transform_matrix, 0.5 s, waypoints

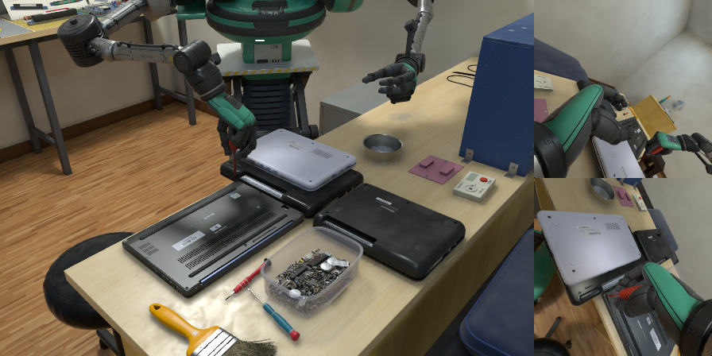R 436 -119 95, 1 -16 -99, 29 94 -15, 10, tips 16 33 124, 24 58 125, 6 56 125, -10 43 56, -22 42 51. L 363 211 207, 37 -93 -2, -93 -36 -3, 42, tips 15 -18 124, 23 -75 126, 6 -75 125, -10 -40 66, -21 -39 60. Base. Camera 1373 -137 584, -85 8 -51, 11 99 -2
right matrix: -0.957 0.290 0.008 0.436 0.285 0.945 -0.163 -0.119 -0.055 -0.154 -0.987 0.095; gripper: 0.010; thumb: 0.016 0.033 0.124; index: 0.024 0.058 0.125; middle: 0.006 0.056 0.125; ring: -0.010 0.043 0.056; little: -0.022 0.042 0.051
left matrix: -0.022 -0.931 0.365 0.363 -0.031 -0.364 -0.931 0.211 0.999 -0.032 -0.021 0.207; gripper: 0.042; thumb: 0.015 -0.018 0.124; index: 0.023 -0.075 0.126; middle: 0.006 -0.075 0.125; ring: -0.010 -0.040 0.066; little: -0.021 -0.039 0.060
base: 0.000 0.000 0.000

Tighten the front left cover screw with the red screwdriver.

right matrix: -0.721 -0.678 0.141 0.434 -0.691 0.720 -0.071 -0.116 -0.053 -0.149 -0.987 0.095; gripper: 0.001; thumb: 0.017 0.049 0.119; index: 0.022 0.047 0.122; middle: 0.006 0.052 0.124; ring: -0.010 0.044 0.056; little: -0.021 0.042 0.050
left thumb: 0.015 -0.018 0.125; ring: -0.010 -0.041 0.066
